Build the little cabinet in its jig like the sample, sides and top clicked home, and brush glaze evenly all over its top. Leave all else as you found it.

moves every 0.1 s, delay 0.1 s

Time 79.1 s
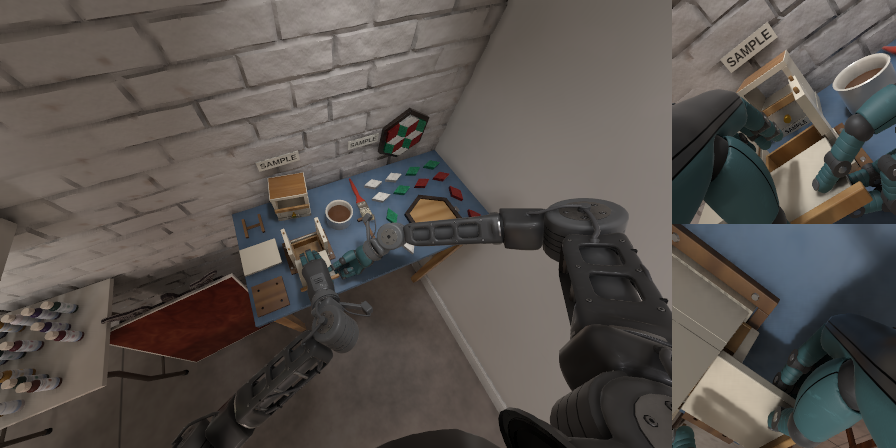C561 R494666301409507460507600501002t515538624i523555625m506554625r490543556e610590297 L488659298487594532535535413096t515512623i521394624m504394625r487393621e434644204

R500500501
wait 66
R500500500501500500500
R501501499502500501500
R501502499504500502500t505536481
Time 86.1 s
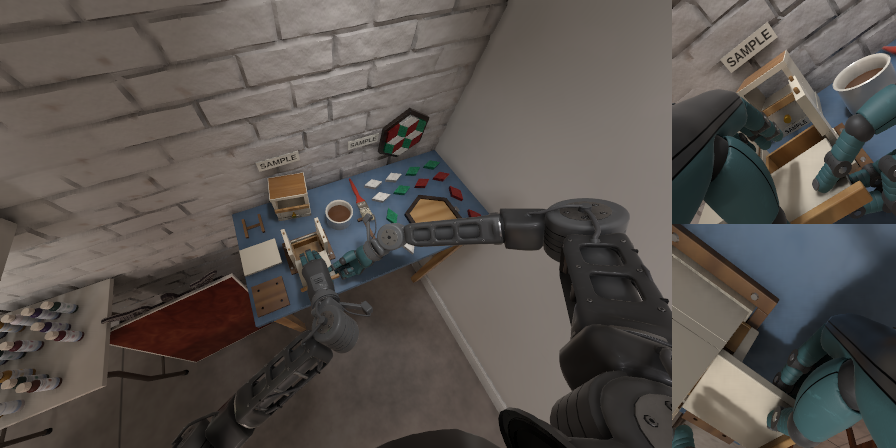C561 R494666300409507460507600501002t515538624i523555625m506554625r490543556e610590297 L488659298487594532535535413096t515512623i521394624m504394625r487393621e434644204

R501503499506500503500
R500504498507500503500
R500504498507500503500
R500504499507500503500
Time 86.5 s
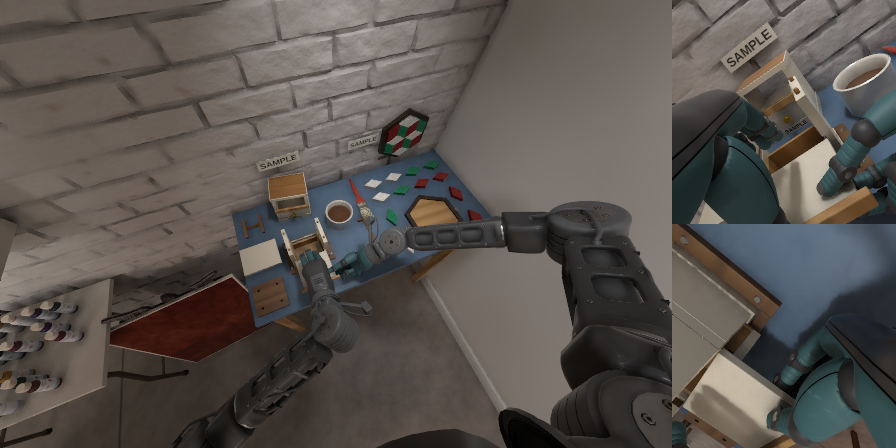C561 R494667300408507461503600509002t515538624i523555625m506554625r490543556e611591296 L488659298487594532535535413096t515512623i521394624m504394625r487393621e434644204

R500504500507501503500
R500504500506501503500
R501503499505500503500
R501502500
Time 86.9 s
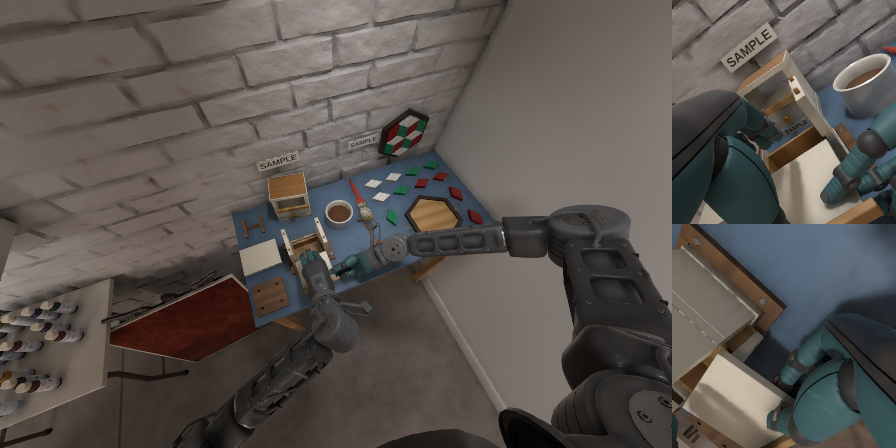C561 R494669300408506462498598520002t515538624i523555625m506554625r490543556e613593294 L488659298487594532535535413096t515512623i521394624m504394625r487393621e434644204

R500501500501500500500
hold
hold
hold
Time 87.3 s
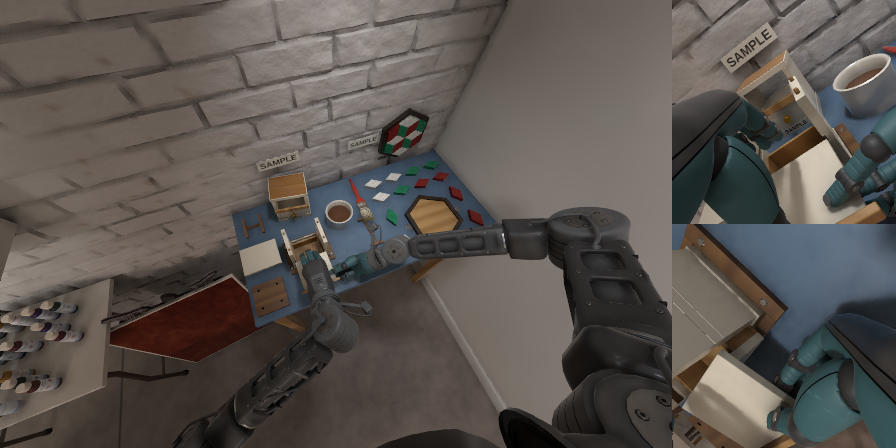C561 R494669300408506462497597522002t515538624i523555625m506554625r490543556e613593294 L488659298487594532535535413096t515512623i521394624m504394625r487393621e434644204

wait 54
Rt504536480m498480488
hold
hold
hold
hold
hold
hold
hold
hold
hold
R500499501
R500499502500501499500
R499498503499501499500
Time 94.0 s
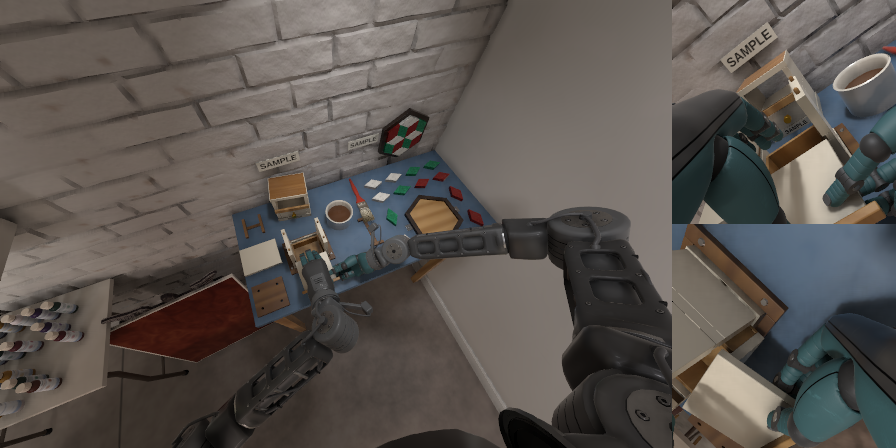C561 R494669300408506462498597522002t515538624i523555625m506554625r490543556e613593294 L488659298487594532535535413096t515512623i521394624m504394625r487393621e434644204

R499498503497500499500
R499498502496500498500
R499497502496500498500
R499497503496500499500
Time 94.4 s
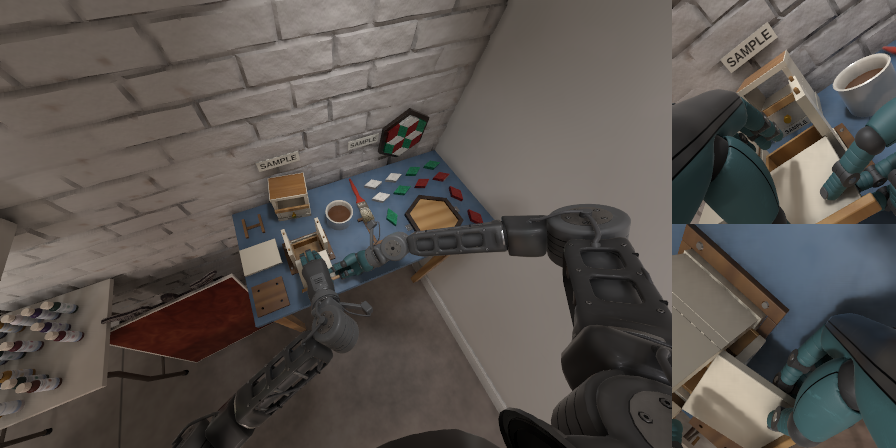C561 R494668301408507462500598518002t515538624i523555625m506554625r490543556e612592295 L488659298487594532535535413096t515512623i521394624m504394625r487393621e434644204

R499498503495500499500
R499497502496500498500
R499497502496500498500
R499498502497500499500
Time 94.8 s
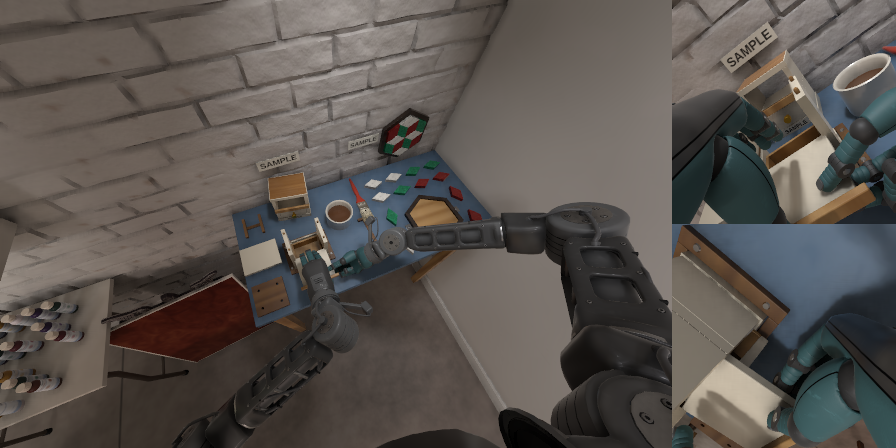C561 R493667302408507462503599512002t515538624i523555625m506554625r490543556e611591296 L488659298487594532535535413096t515512623i521394624m504394625r487393621e434644204

R499499501498500499500
hold
hold
hold
hold
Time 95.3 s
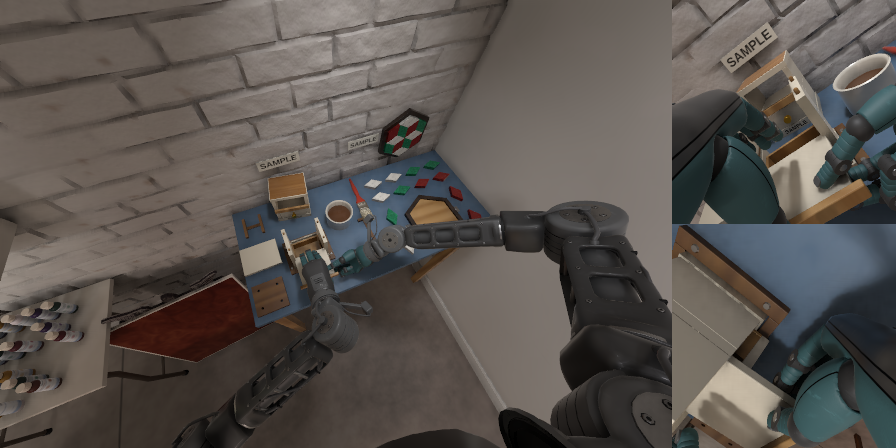C561 R493667303408507462504600509002t515538624i523555625m506554625r490543556e611591296 L488659298487594532535535413096t515512623i521394624m504394625r487393621e434644204

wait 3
R500499501498500500500
R499498503497500499500
R497498506497500499500
R496498509498500499500
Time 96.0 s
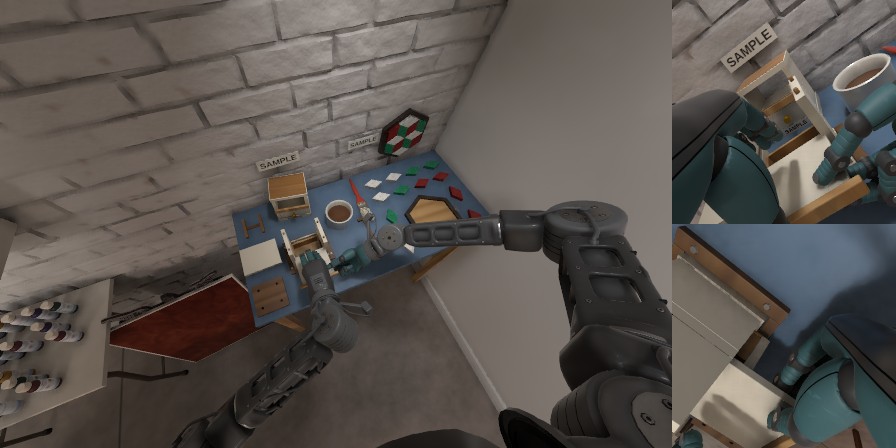C561 R493666304408507461505600506002t515538624i523555625m506554625r490543556e610591297 L488659298487594532535535413096t515512623i521394624m504394625r487393621e434644204

R496499511
R495500513
R495501510
R497500508
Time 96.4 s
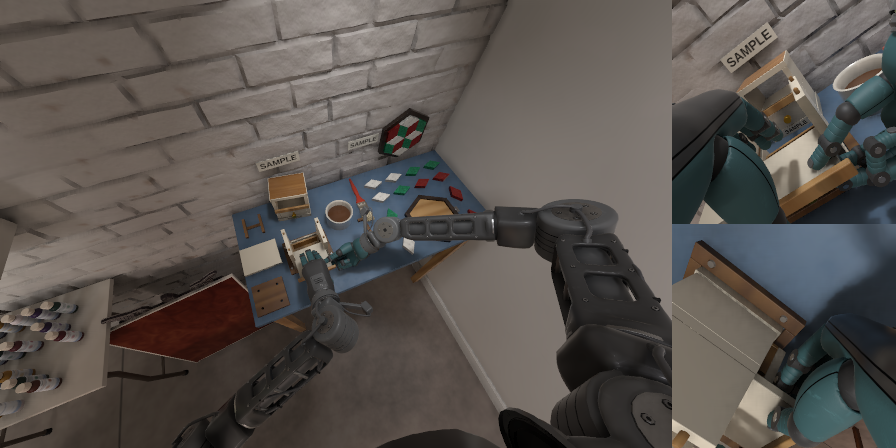C561 R491666308408507461505600505002t515538624i523555625m506554625r490543556e608592298 L488659298487594532535535413096t515512623i521394624m504394625r487393621e434644204

hold
R499500502
hold
hold
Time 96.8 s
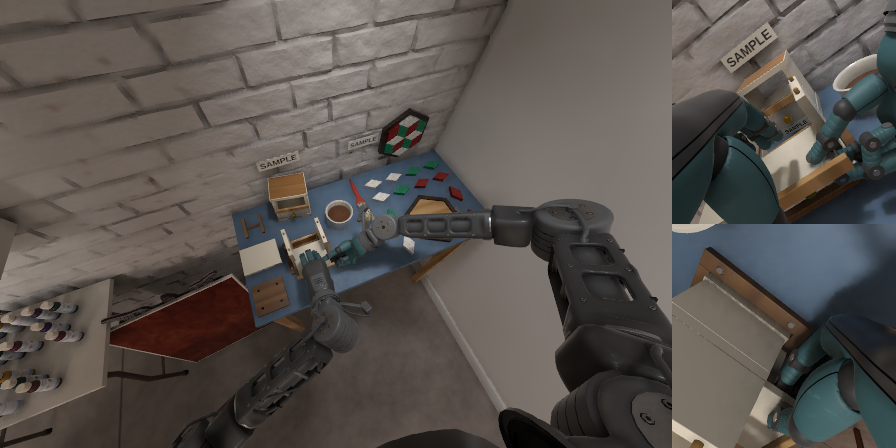C561 R490666310408507461505600505002t515538624i523555625m506554625r490543556e606592298 L488659298487594532535535413096t515512623i521394624m504394625r487393621e434644204

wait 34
Rt506536481
Rt504528487i498487494m498485492
Rt501510497i499495499m499495498
Rt499499500i500501500m499501500
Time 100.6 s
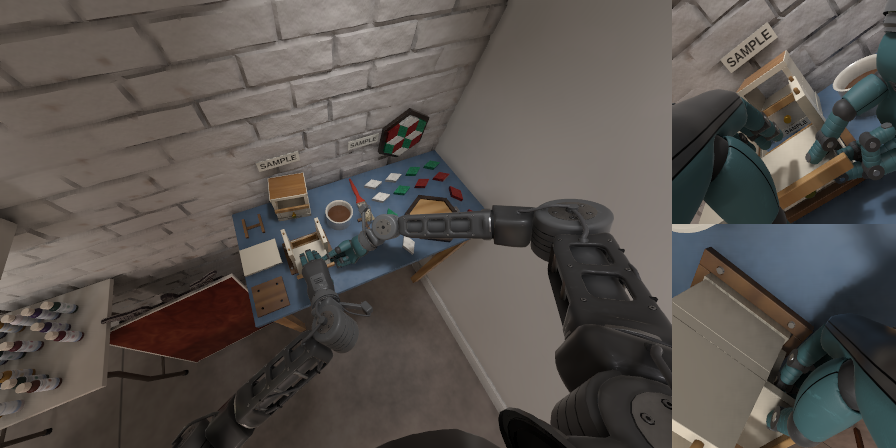C561 R490666310408507461505600505002t516537624i524555625m509554626r490543556e606592298 L488659298487594532535535413096t515512623i521394624m504394625r487393621e434644204

Rt498497500i499503500m498503500
Rt499496499i500505499m500505499
Rt500484500i501517500m500518499r500498504
Rt500480500i500521500m499522499r500499505
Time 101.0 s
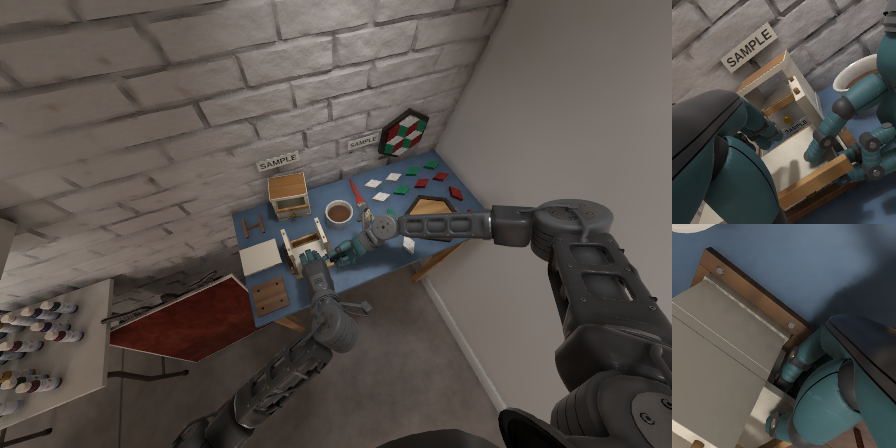C561 R490666310408507461505600505015t515532624i524562625m507562625r490542556e606592298 L488659298487594532535535413096t515512623i521394624m504394625r487393621e434644204

Rt500484500i500516500m499517500r500500506
Rt500492500i499509500m499507500r500499506
Ri500502500
Rr500498504
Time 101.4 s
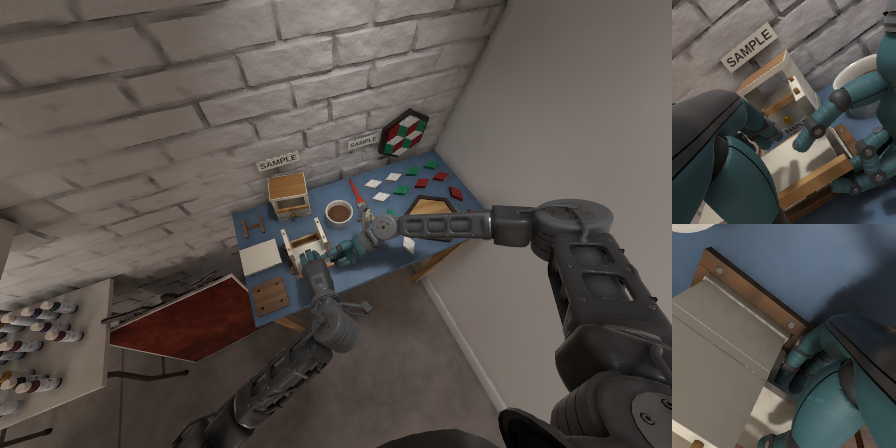C561 R490666310408507461505600505048t515516624i524579625m506578625r490541564e606592298 L488659298487594532535535413096t515512623i521394624m504394625r487393621e434644204

Ri500499500
Rr500500501
hold
R501500500
R504500501
R509500503e504496499 L500500501
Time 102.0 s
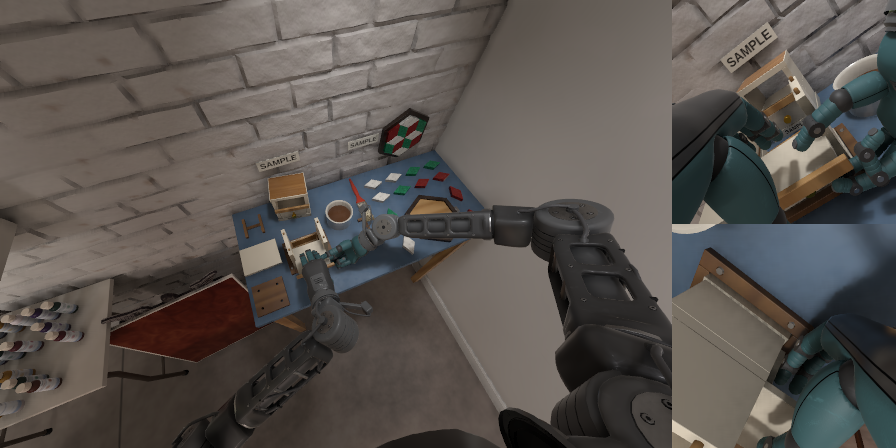C561 R491666310408507461505600505048t515515624i524578625m506578625r490540566e607592298 L488659298487594532535535413096t515512623i521394624m504394625r487393621e434644204

R518500505 L498500506
R528499509500500499500 L495500513
R535497513501500497500 L493501519
R538494517502500494500 L492501522
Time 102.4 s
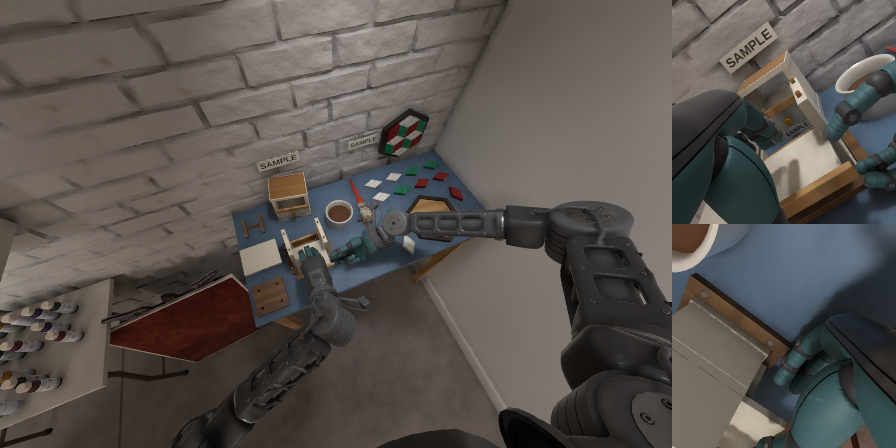C561 R500666313408508461506600505048t515515624i524578625m506578625r490540566e611590296 L486659302487594532535535413096t515512623i521394624m504394625r487393621e434644205

R536491521504500487500 L491500524500501500500
R531489524506500480500 L492500523
R527486527508501477500 L491500521
R525486528508501475500e496474508 L492500519e498495512
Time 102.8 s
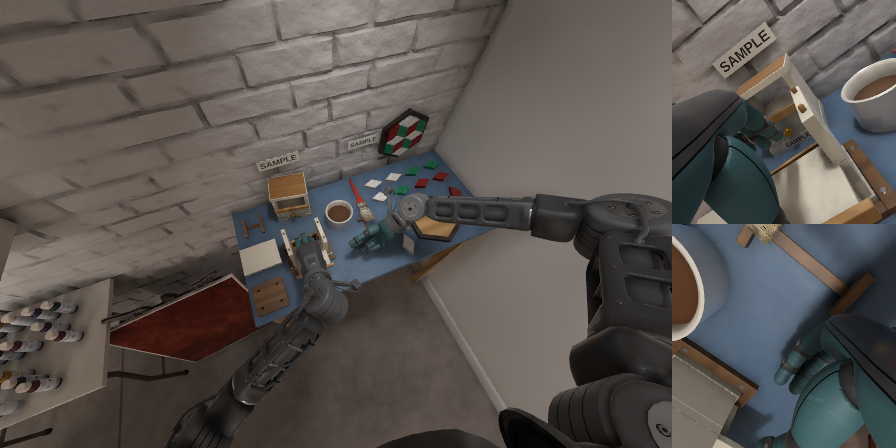C561 R516662324414535464532594514048t515515624i524578625m506578625r490540566e618579294 L482660313487594532534534412096t515512623i521394624m504394625r487393621e434642211

R525487528508501474500 L493500518e498495513
R523487529509501474500 L493499518
R520490530509501474500 L493500515
R514493531508501474500 L495500513
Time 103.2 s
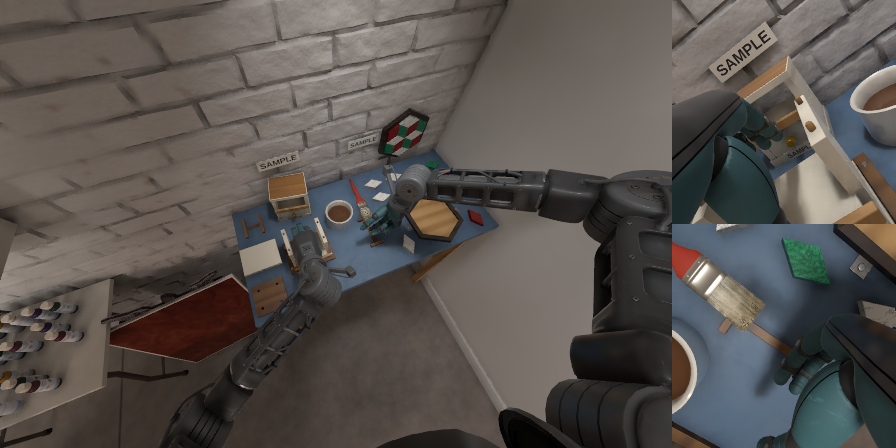C561 R527658335430566471562575523048t515515624i524578625m506578625r490540566e615572297 L480659320487594532534534412096t515512623i521394624m504394625r487393621e433640215

R503499536508501474500 L496499510
R493505541509501474500e443493528 L497500506
R486509543509501473500 L498500502
R484511544509500473500 L500500499
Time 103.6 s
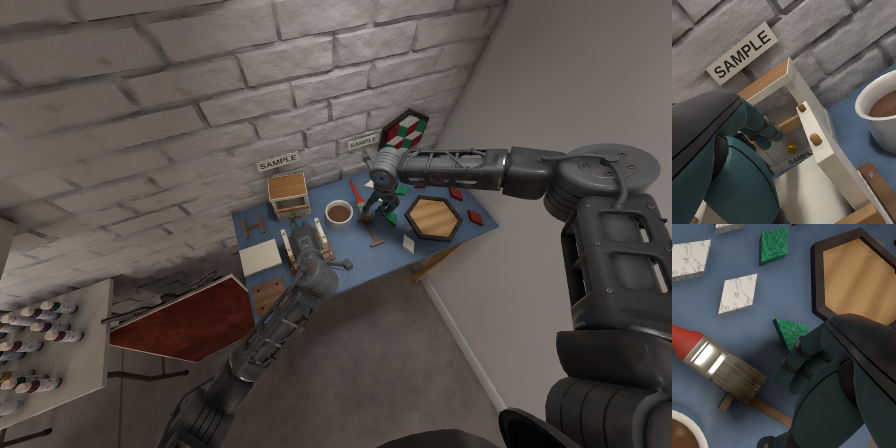C561 R529660352461590481585543529048t515515624i524578625m506578625r490540566e599569306 L478660324487594532534535413096t515513623i521394624m504394625r487393621e433639217

R483513542508500475500 L502501494502500501500
R484512539508501477500 L503503488504500502500
R487509528507501483500 L503508483508500503500
R490506517505500489500 L503513481510500504500
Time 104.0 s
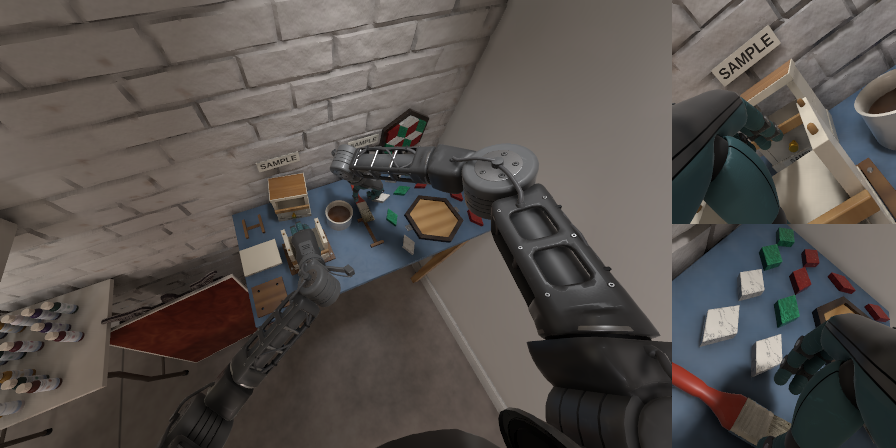C561 R524665371497600493595506531048t515515624i524578625m506578625r490540566e562576311 L479661320485591538533541415096t515513623i521394624m504393625r487393621e432641213

L503514487509500503500
R498501502501499498500 L501512497506500502500
L498507504
L497502507e497498506
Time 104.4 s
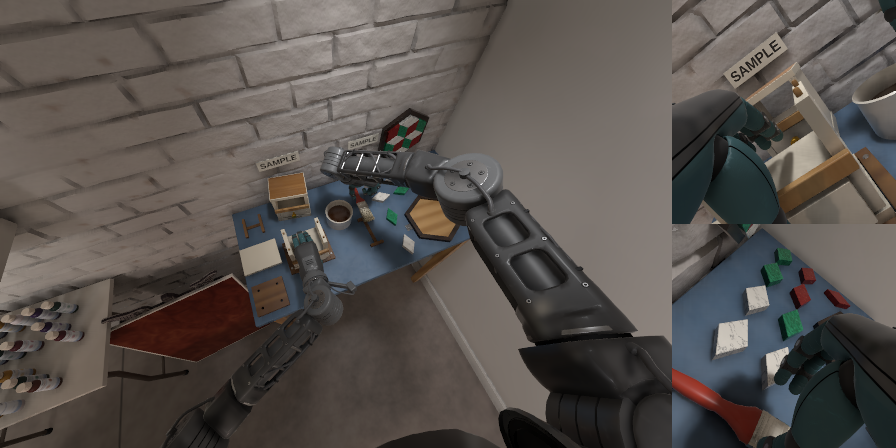C561 R523666373502600495595500532048t515515624i524578625m506578625r490540566e557578311 L479666317482587547531550419096t515513623i521394624m504393625r487393621e431642208

L497500507
L497500505
L499499503
hold
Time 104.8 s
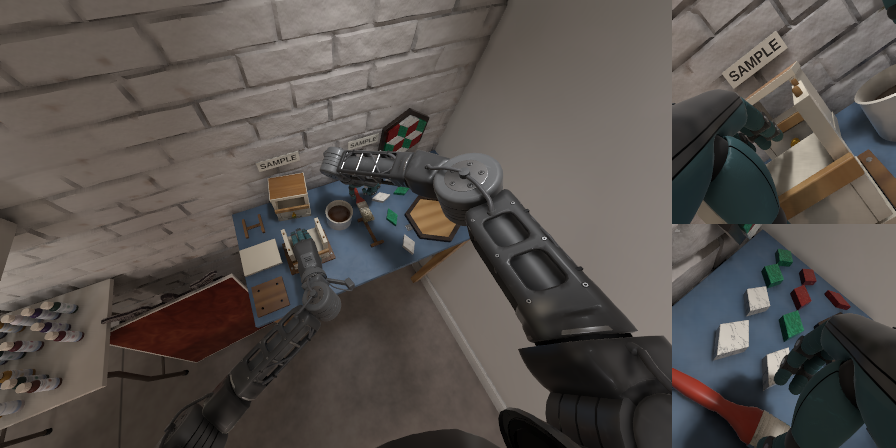C561 R523666373502600495595500532048t515515624i524578625m506578625r490540566e557578311 L478666319482587546531550419096t515513623i521394624m504393625r487393621e431641210

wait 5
Lt500499500
hold
hold
L501498498t500498500
L502493495499500500500t500497500
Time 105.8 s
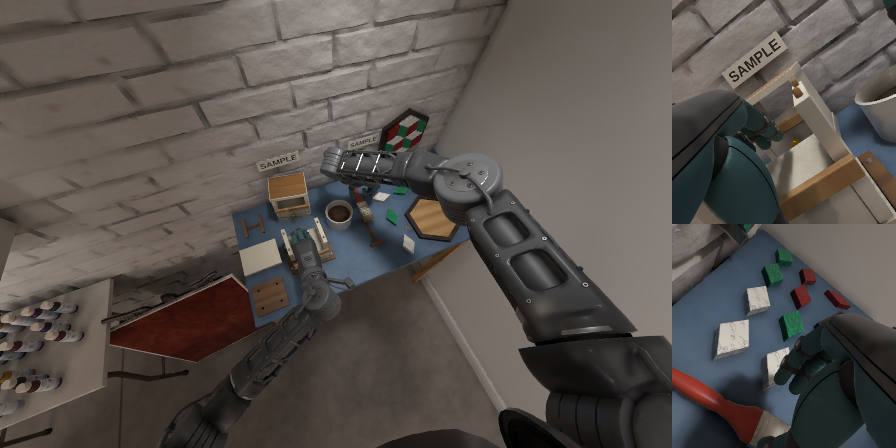C561 R523666373502600495595500532048t515515624i524578625m506578625r490540566e557578311 L478665319482587546531550419096t515512622i521394624m504393625r487393621e431641210

L502482494497500499500t500499501
L500471495495500498500t500501501
L492465497493500497500t500502500
L480467498490500496500t500501500
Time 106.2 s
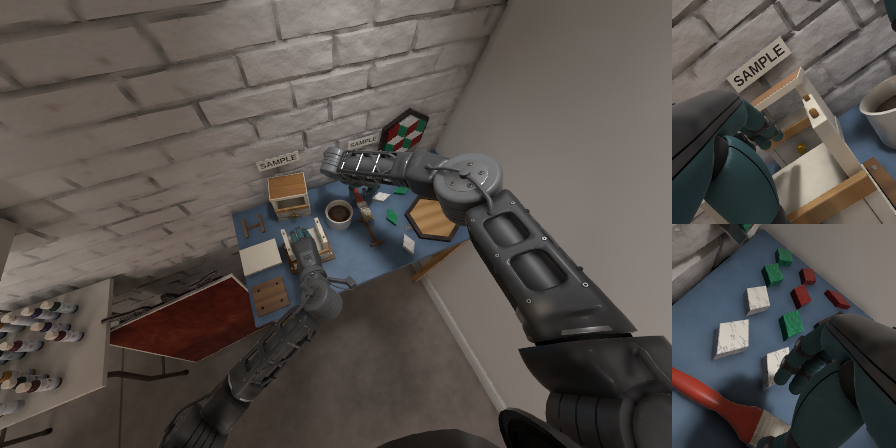C561 R523666373502600495595500532048t515515624i524578625m506578625r490540566e557578311 L478656317484589542532545417096t515512623i521394624m504393625r487393621e430641212

L465479496489500495500e480492503
L454491495489500495500e472491496
L447498495488500496500e471491492
Re497497500 L448502496488499496500e473490492
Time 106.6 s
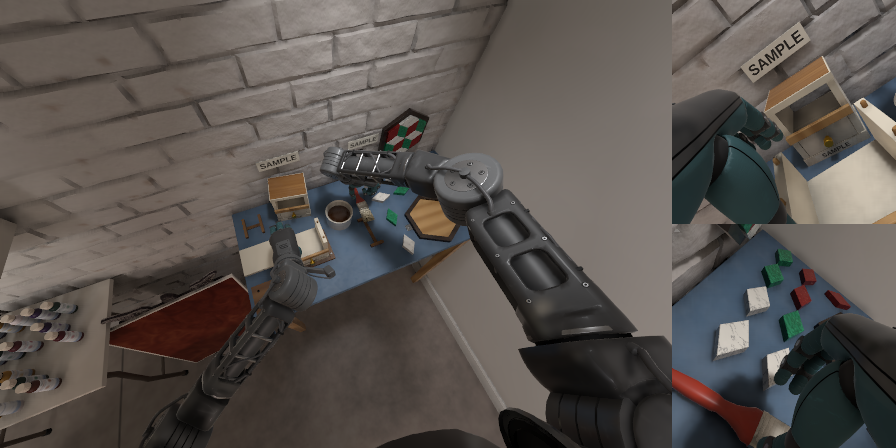C561 R523666373502600495595500532048t515515624i524578625m506578625r490540566e557578311 L462649315490596526535528411096t515512623i521394624m504393625r487393621e420637210

L454512500489499495500
L461523505489500495500
L470534510489500496500
L478539512490499496500
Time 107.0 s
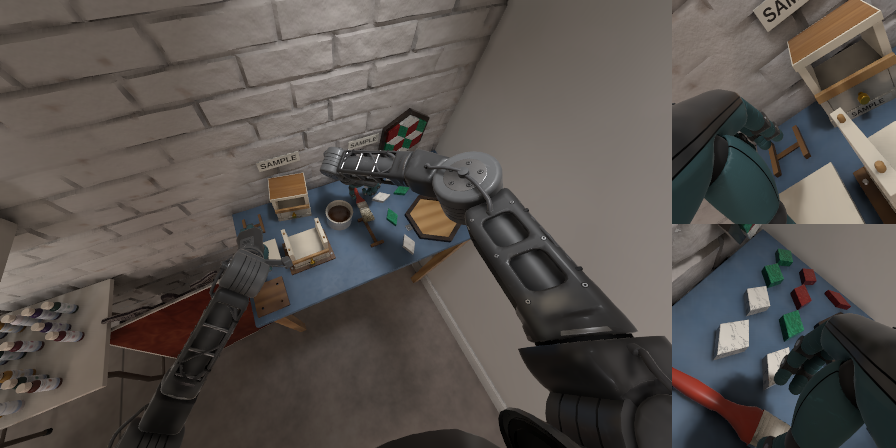C561 R523666373502600495595500532048t515515624i524578625m506578625r490540566e556577311 L445655314496599511537511408096t515512623i521394624m504393625r487393621e414634209

L486532510493499497500
L491520506495500498500
L495509503
hold
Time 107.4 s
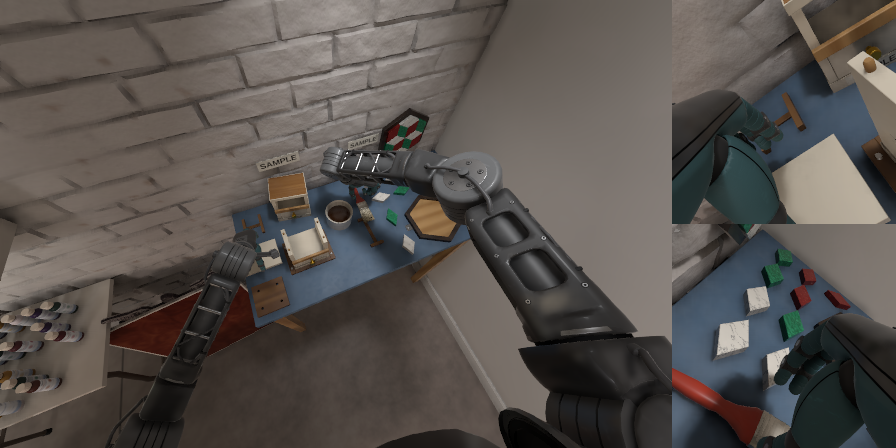C561 R523666373502600495595500532048t515515624i524578625m506578625r490540566e556577311 L437669318501600498537498407096t515512623i521394624m504393625r487393621e414634211

hold
L501500500
hold
hold
R501503499 L500508500
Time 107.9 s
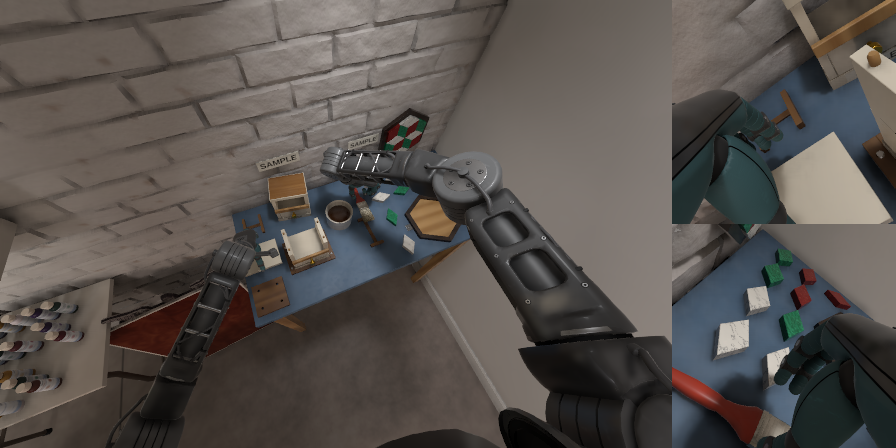C561 R523666373502600495595500532048t515515624i524578625m506578625r490540566e556577311 L437669318501600498537498407096t515512623i521394624m504393625r487393621e414634211

R501506497 L500516499
R502510495 L500520499
R502514494 L500520499
R503515494 L500516500
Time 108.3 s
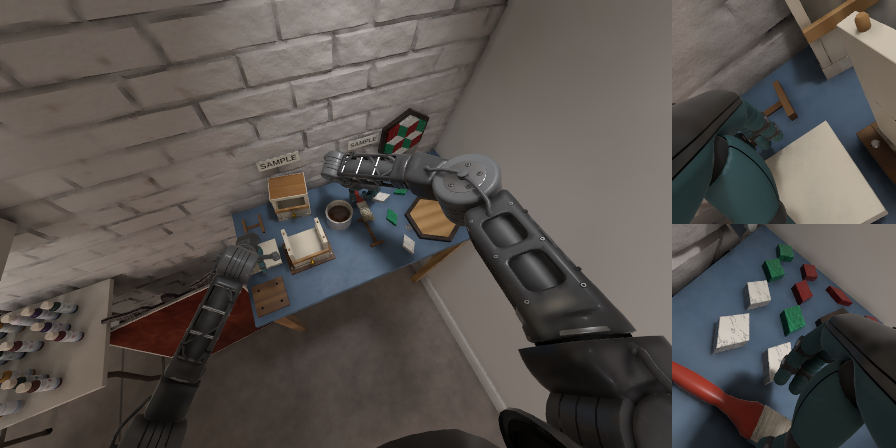C561 R523670371502600495595500532048t515515624i524578625m506578625r490540566e557579311 L437676318501600498537498407096t515512623i521394624m504393625r487393621e416635210

R503514493500501500500 L500509500
R502511495 L500504500
R501508497
hold
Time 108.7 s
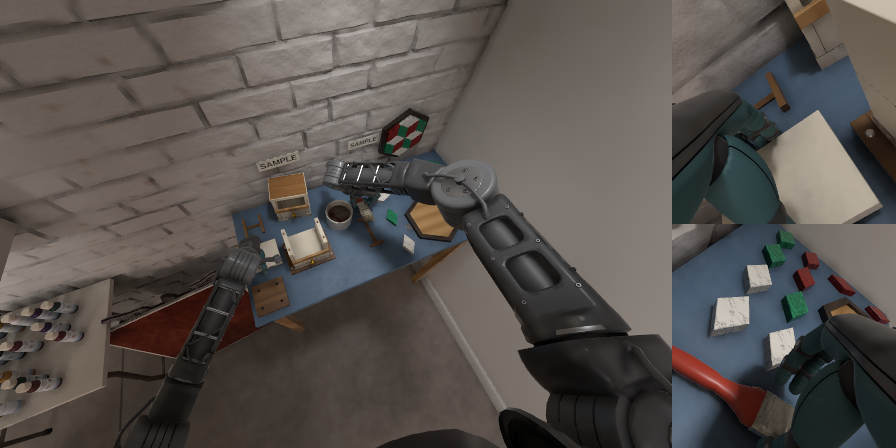C561 R524675369502600495595500531048t515515624i524578625m506578625r490540566e557581310 L437679318501600498537498407096t515512623i521394624m504393625r487393621e416635209

R500501500
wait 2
Lt500495501i500505501m500506500r500507500
Lt500488501i500512501m500512500r500513500
Lt500489501i500512501r500513500
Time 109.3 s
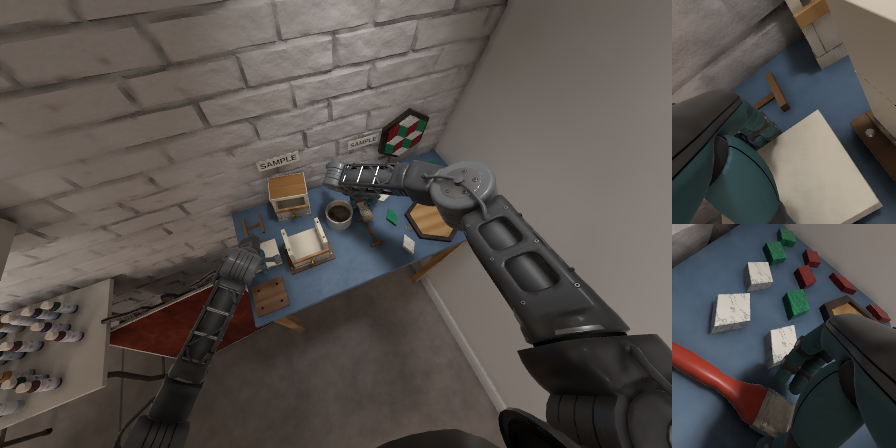C561 R524676369502600495595500531048t515515624i524578625m506578625r490540566e557582310 L437679318501600498537498407096t515512623i521396625m504395625r487395621e416636209

Lt500497501i500501501m500499500r500504500
Lt499489503i500501501m500497500
Lt499481504i500506502m500499500r501499501
Lt499479504i500510502m500503501r501502501
